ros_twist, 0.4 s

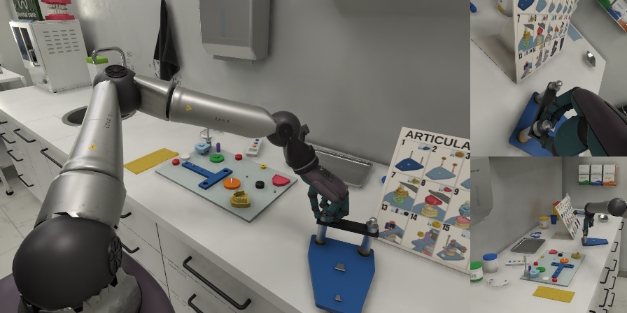R 536 -155 109, 0 -1 -100, 28 -96 1, 14, tips 11 32 123, 24 64 126, 6 58 124, -10 43 56, -22 42 51. Base. Camera -3 -321 549, 68 56 -48, 63 -78 -1

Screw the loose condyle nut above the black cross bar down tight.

twist: {linear: {x: 0.000, y: -0.001, z: -0.001}, angular: {x: 0.00, y: 0.00, z: -0.59}}
gripper: {position: 0.000}
thumb: {thumb_x: -0.002, thumb_y: -0.003, thumb_z: 0.003}
index: {index_x: 0.000, index_y: 0.000, index_z: 0.000}
middle: {middle_x: 0.000, middle_y: 0.000, middle_z: 0.000}
ring: {ring_x: 0.000, ring_y: 0.000, ring_z: 0.000}
little: {little_x: 0.000, little_y: 0.000, little_z: 0.000}
cmd_vel: {linear: {x: 0.000, y: 0.000}, angular: {z: 0.000}}
